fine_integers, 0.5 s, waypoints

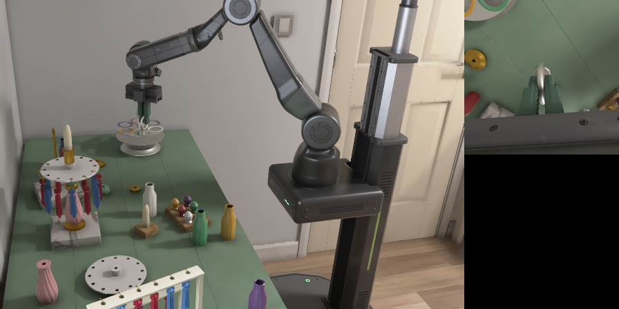R 560 -297 201, 0 1 -100, -83 56 1, 7. Base. Camera 785 1353 867, -28 -86 -43, -96 29 6
55970,-29699,20109,-14745,27726,123,715,0,0,0

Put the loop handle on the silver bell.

55438,-38862,25340,-21911,22504,64,0,48,-15,-2
